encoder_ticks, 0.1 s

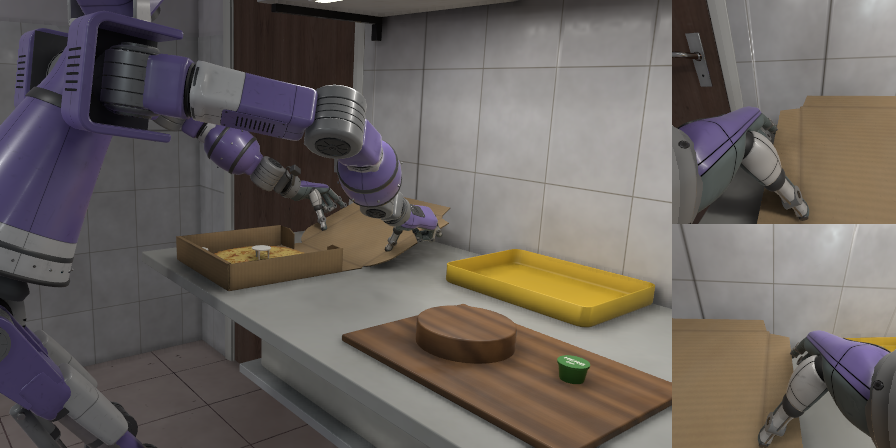R joints 108 34 -118 72 2 -24 145, 712 -155 55, 39 46 -80, 90 -35 24, 78, tips 15 -17 121, 14 110 122, 6 43 74, -10 40 66. L joints 108 33 -119 72 0 -26 149, 712 149 54, 40 -46 -79, -90 -37 -25, 75, tips 15 14 122, 14 -109 122, 6 -44 74, -10 -40 66. Torso joints 427. Base. Camera -271 -1152 381, 59 78 -21, 80 -60 3
3273,2437,705,2865,2075,1772,3703,78,15,-17,121,14,110,122,6,43,74,-10,40,66,3275,2426,692,2870,2053,1749,3742,75,15,14,122,14,-109,122,6,-44,74,-10,-40,66,427,0,0,2048

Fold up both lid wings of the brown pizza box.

3251,2414,720,2860,2030,1724,3699,64,15,-9,124,18,106,124,6,43,73,-10,40,66,3254,2410,719,2867,2037,1714,3700,61,15,12,123,19,-103,125,6,-44,74,-10,-40,66,427,0,0,2048
